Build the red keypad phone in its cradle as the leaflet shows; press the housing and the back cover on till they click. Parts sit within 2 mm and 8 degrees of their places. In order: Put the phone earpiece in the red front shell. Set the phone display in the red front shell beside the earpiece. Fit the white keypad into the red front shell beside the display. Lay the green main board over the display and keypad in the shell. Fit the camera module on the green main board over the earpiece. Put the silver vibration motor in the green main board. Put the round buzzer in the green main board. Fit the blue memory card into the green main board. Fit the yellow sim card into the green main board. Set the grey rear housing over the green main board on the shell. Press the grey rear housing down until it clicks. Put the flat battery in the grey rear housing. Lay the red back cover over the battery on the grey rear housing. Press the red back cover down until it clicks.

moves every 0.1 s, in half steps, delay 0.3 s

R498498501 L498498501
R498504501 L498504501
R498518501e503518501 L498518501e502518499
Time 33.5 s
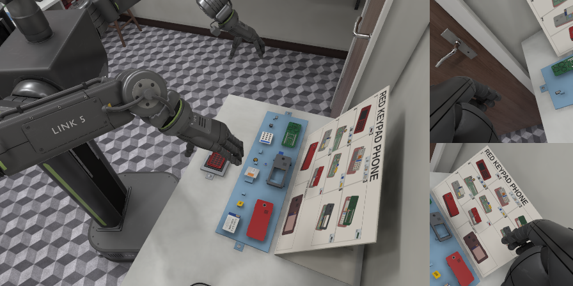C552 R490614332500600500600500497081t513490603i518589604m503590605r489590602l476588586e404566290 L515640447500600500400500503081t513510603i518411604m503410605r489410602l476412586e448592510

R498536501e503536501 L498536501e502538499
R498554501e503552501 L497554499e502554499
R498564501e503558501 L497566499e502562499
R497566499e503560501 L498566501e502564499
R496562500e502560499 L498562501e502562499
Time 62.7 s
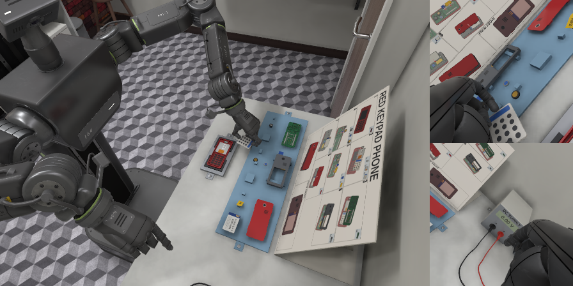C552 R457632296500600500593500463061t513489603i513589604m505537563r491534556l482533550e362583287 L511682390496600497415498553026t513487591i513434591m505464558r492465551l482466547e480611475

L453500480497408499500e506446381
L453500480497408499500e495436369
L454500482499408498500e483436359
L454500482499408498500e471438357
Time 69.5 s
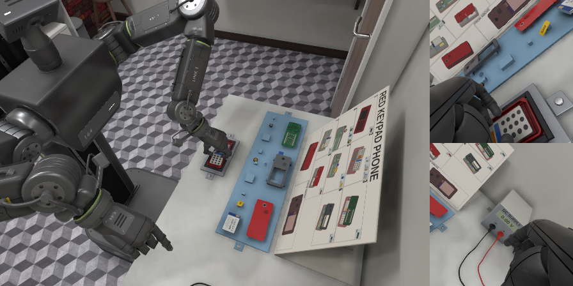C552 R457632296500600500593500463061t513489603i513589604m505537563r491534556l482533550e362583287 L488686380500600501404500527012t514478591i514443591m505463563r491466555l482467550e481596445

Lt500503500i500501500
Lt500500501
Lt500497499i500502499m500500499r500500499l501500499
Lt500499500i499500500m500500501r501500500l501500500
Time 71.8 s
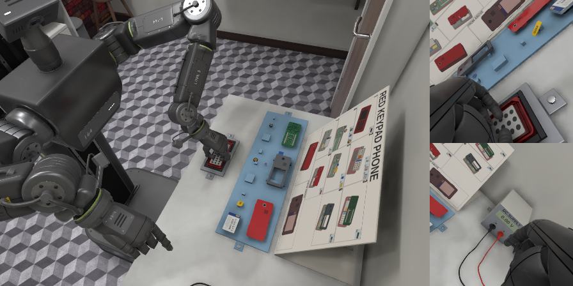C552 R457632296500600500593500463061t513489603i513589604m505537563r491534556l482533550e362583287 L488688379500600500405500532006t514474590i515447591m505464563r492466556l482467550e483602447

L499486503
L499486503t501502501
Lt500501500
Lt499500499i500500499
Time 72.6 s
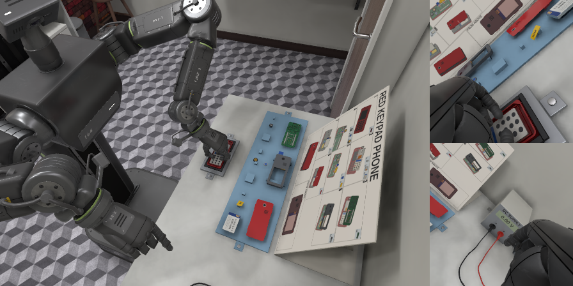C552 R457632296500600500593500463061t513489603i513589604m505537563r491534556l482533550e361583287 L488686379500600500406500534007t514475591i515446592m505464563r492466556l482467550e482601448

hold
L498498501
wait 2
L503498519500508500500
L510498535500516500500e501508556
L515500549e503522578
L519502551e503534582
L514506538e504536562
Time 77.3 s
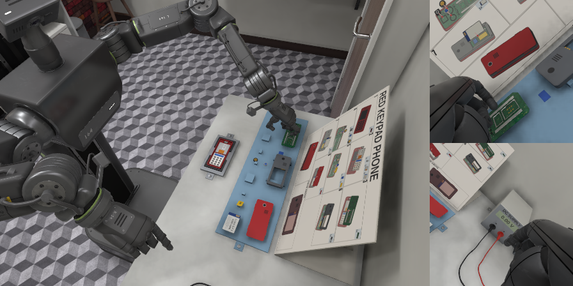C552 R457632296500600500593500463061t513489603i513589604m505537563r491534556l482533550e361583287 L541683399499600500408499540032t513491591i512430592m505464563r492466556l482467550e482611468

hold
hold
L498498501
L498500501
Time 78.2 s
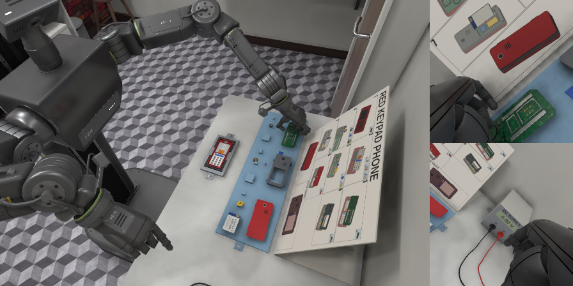C552 R457632296500600500593500463061t513489603i513589604m505537563r491534556l482533550e361583287 L551687402500600500408500540032t513491591i512430592m505464563r492466556l482467550e484615465

L496506502
hold
hold
hold
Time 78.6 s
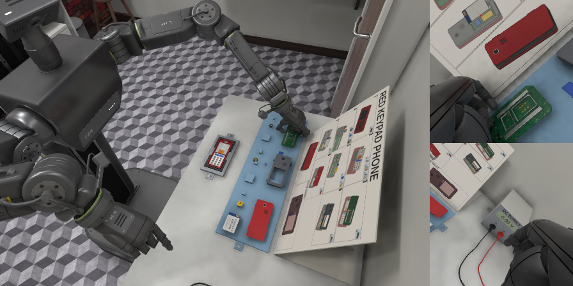C552 R457632296500600500593500463061t513489603i513589604m505537563r491534556l482533550e361583287 L551689401500600500408500540032t513491591i512430592m505464563r492466556l482467550e484617464

hold
Lt500495499i501505499
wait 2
Lt501496500i501505500
Lt500499500i500502499m500500499r500500499l500500499
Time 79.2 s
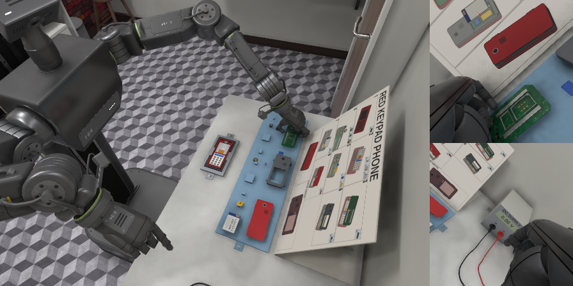C552 R457632296500600500593500463061t513489603i513589604m505537563r491534556l482533550e361583287 L550689402500600500408500540030t513490591i513431592m505464563r492466556l482467550e484617465

Lt500499500i500502499m500500498r500500498l500500498
Lt500498500i500503500m500500497r500500497
Li500502500m500500497l501500498
L498500501r500500498
Lm500500498r500499498l500499498
hold
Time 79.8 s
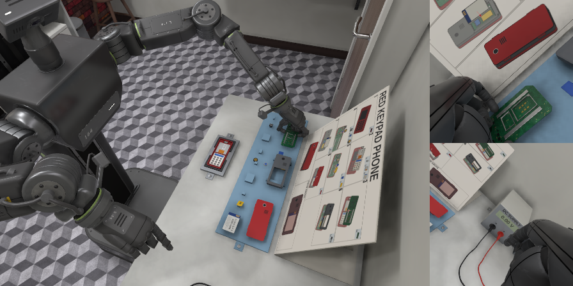C552 R457632296500600500593500463061t513489603i513589604m505537563r491534556l482533550e361583287 L550689402500600500408500540024t513487590i513435591m505464561r492466554l482467549e484617465

hold
L498486501
L493472499
L469462494t500497500i500503500e494486519
L441462487e491484530
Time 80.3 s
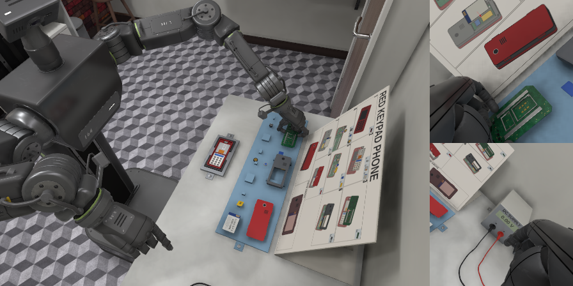C552 R457632296500600500593500463061t513489603i513589604m505537563r491534556l482533550e361583287 L550689402500600500408500540024t513486591i513435591m505464558r492465551l482466546e484617465

L411468478t500497499
L389478471
L378486468
L373492466
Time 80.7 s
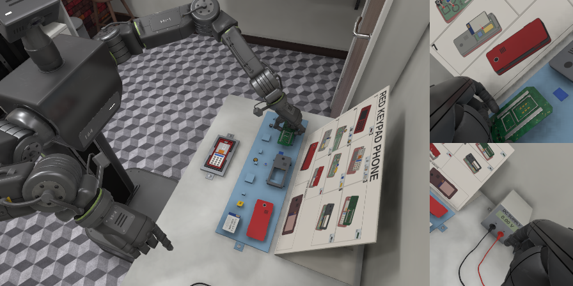C552 R457632296500600500593500463061t513489603i513589604m505537563r491534556l482533550e361583287 L545684400500600500408500540024t513486591i513436592m505464558r492465551l482466546e483615467

L370496466500500500500
L368498466e501488488
L368500466
L371502467503500501500
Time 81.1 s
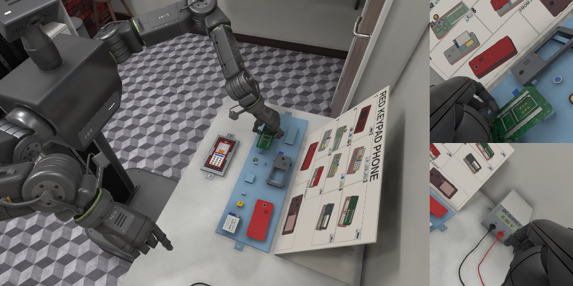C552 R457632296500600500593500463061t513489603i513589604m505537563r491534556l482533550e361583287 L526682395501600500408501540023t513486590i513436592m505464558r492465551l482466546e482612472

L376506469
L386510470e510492451
L408516477e509494454
L431520482e509498461
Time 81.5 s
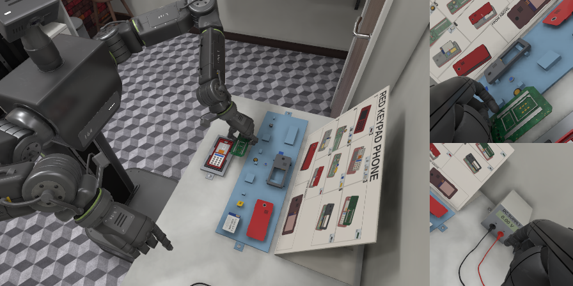C552 R457632296500600500593500463061t513489603i513589604m505537563r491534556l482533550e362583287 L506682389501600501408501540023t513486590i513436592m505464558r492465551l482466546e482611470

L459516491
hold
hold
hold
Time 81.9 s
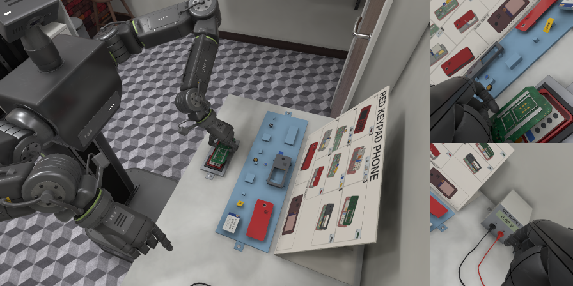C552 R457632296500600500593500463061t513489603i513589604m505537563r491534556l482533550e362583287 L492685385501600501408500540023t513486590i513436592m505464558r492465551l482466546e483610463

hold
L497506504496500500500
L497510504
L497514504496500500500
L498512501
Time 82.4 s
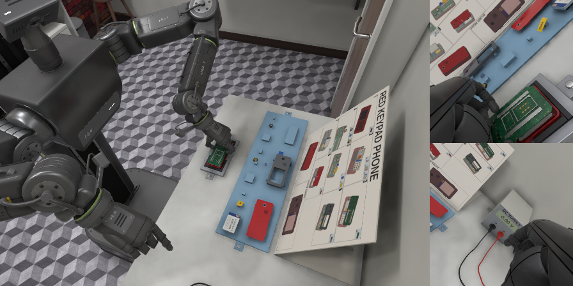C552 R457632296500600500593500463061t513489603i513589604m505537563r491534556l482533550e362583287 L490685385501600501408500540023t513486590i513436592m505464558r492465551l482466546e484610462

hold
L498502501
hold
hold
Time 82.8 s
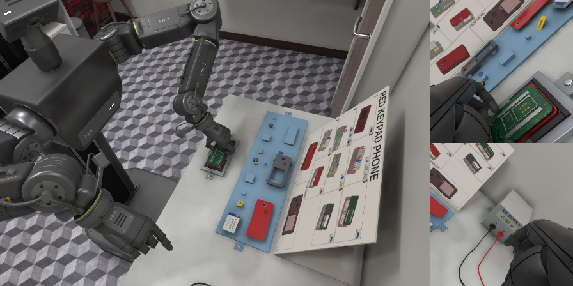C552 R457632296500600500593500463061t513489603i513589604m505537563r491534556l482533550e362583287 L490687385500600499408501540023t513486590i513436592m505464558r492465551l482466546e484612463

Lt500499500i500502500
Lt500501500i500501500
Li500499500
Lt499502500i500498500
Lt499502500i499497500
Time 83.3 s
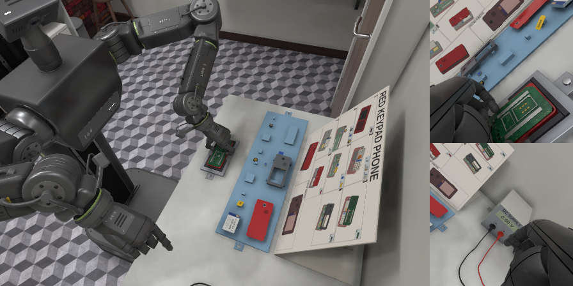C552 R457632296500600500593500463061t513489603i513589604m505537563r491534556l482533550e362583287 L490688385501600499408501540024t513486591i513436592m505464558r492465551l482466546e484613463

Lt500503500i500496500
Li499495500
Lt500502500i499495500
Li500498500m500500502r500500502l500500501
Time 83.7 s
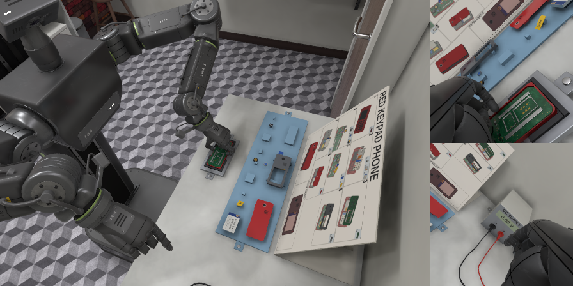C552 R457632296500600500593500463061t513489603i513589604m505537563r491534556l482533550e362583287 L490688385501600499408501540027t512488591i513434592m505464558r492465551l482466546e484613463

Lt500501500m500500503r500501502
L499494503i500501500m500500503r500501503l500500501
L499488503m500500502r500500502l500500501
L499484503m500500502r500500502l500500501
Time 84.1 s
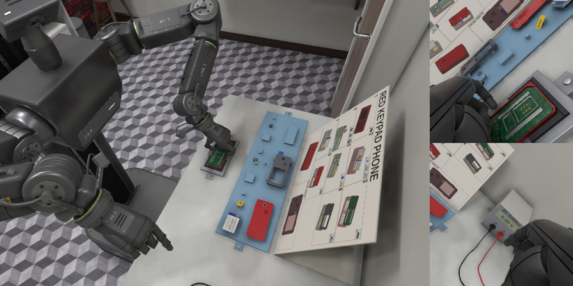C552 R457632296500600500593500463061t513489603i513589604m505537563r491534556l482533550e362583287 L490688385501600499408501540031t512490591i513429592m505464559r492466552l482466547e484613463

L498488501l500500501
Ll500500501
Ll501501502
hold
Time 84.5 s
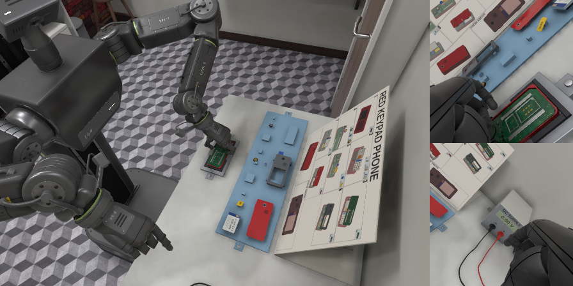C552 R457632296500600500593500463061t513489603i513589604m505537563r491534556l482533550e362583287 L490686385501600499408501540031t512491591i513430592m505464562r492466555l482466548e484612463

hold
L500500509t501495500i501505500
L503500514501500502500t501489500i501511500
L503500514t501488500i501511500
Lt500499499i500501499
Lt500501499i500500499m500500498r500500498l500500498
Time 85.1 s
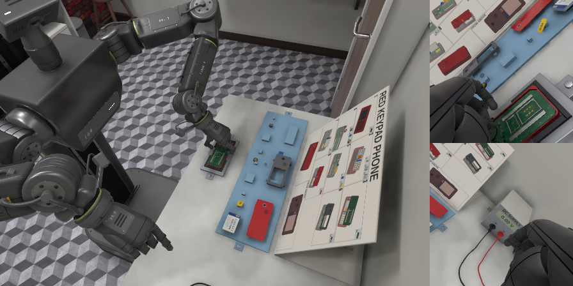C552 R457632296500600500593500463061t513489603i513589604m505537563r491534556l482533550e362583287 L490686385501600499408501540030t513490591i513431592m505464562r492466555l482467550e484612463

Lt500502500i500503500m500499500r500500501l500499500
Lt501499500r500500501l500500501
Lt501496500m500500501r500500501l500500501
Lt500499500
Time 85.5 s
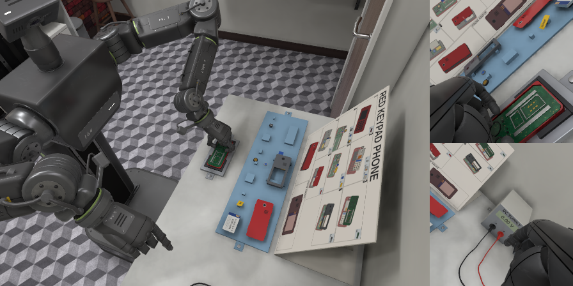C552 R457632296500600500593500463061t513489603i513589604m505537563r491534556l482533550e362583287 L491686387500600500408500540019t513483590i514439591m505464562r492466555l482467550e483612465

Lt500498500i500503499m500500498r500500498l500500498
Lt500498500i500501500m501500500r500500499l501500500
Li500502499m500500499l500500499
Li500499500m500500501r500500501l500500501
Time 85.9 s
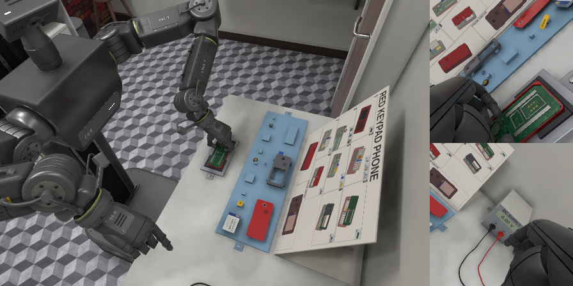C552 R457632296500600500593500463061t513489603i513589604m505537563r491534556l482533550e362583287 L491686387500600500408500540014t514480590i514443592m505463562r492466555l482467550e483612465

hold
L498502501
L498508501
L498514501
L499514503
L499512503
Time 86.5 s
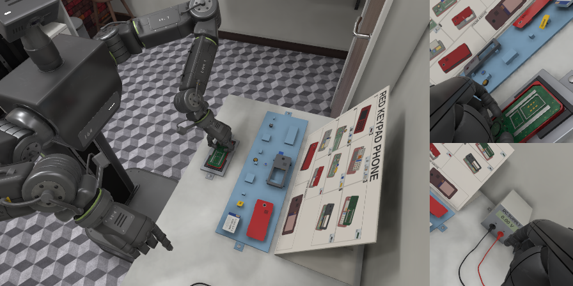C552 R457632296500600500593500463061t513489603i513589604m505537563r491534556l482533550e362583287 L491686387500600500408500540012t514478590i514443591m505463562r492466555l482467550e483612465

L501506502
hold
L503506501
L504506503500498500500
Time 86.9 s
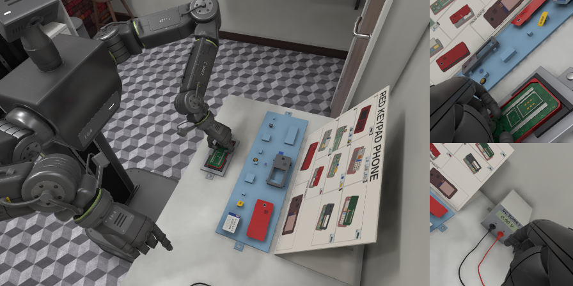C552 R457632296500600500593500463061t513489603i513589604m505537563r491534556l482533550e362583287 L491688387500600500408500540012t514478590i514443591m505463562r492466556l482467550e484613465

L504504503t500501502i499499502e500496491
Le500494491
Lt500501502i500500501
L501500502t500501502i500499500
